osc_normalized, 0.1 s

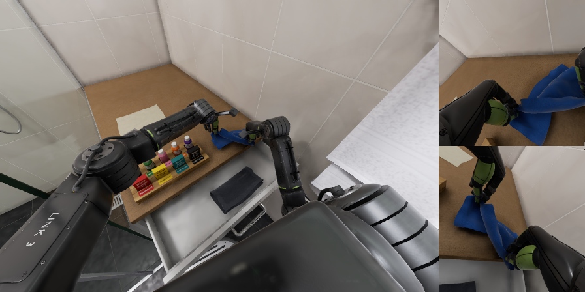R 452 -357 869, 9 -3 -100, 98 -19 10, 0, tips 15 42 125, 22 52 126, 3 49 125, -13 47 121, -28 49 109. L 557 -232 889, -2 -10 -99, -90 43 -2, 0, tips 15 -38 125, 21 -51 126, 5 -51 126, -13 -47 122, -28 -49 109. Base. Head -25 50. Camera 93 -36 1376, 58 -27 -77, -42 -91 0

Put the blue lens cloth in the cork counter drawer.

[0.002, 0.001, 0.002, 0.000, 0.000, 0.000, 1.00, 0.000, 0.000, 0.000, 0.000, 0.000, 0.000, 0.000, 0.000, 0.000, 0.000, 0.000, 0.000, 0.000, 0.000, 0.000, 0.000, 0.000, 0.000, 0.000, 0.000, 0.000, 1.00, 0.000, 0.000, 0.000, 0.000, 0.000, 0.000, 0.000, 0.000, 0.000, 0.000, 0.000, 0.000, 0.000, 0.000, 0.000, 0.000, 0.000, 0.000, 0.000, 0.000]
